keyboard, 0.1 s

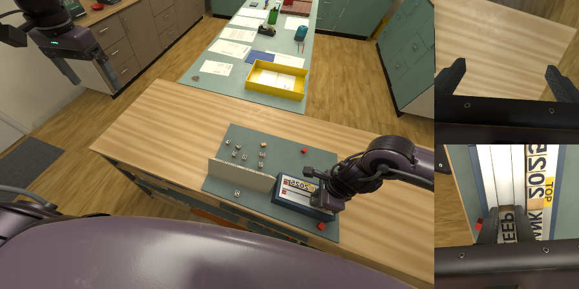R 333 570 153, 0 100 0, 37 0 93, 21. L -320 264 374, 0 100 0, -98 0 19, 110. Base. Camera 661, 0 83 56, 100 0 0

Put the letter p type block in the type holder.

R> d1 z15
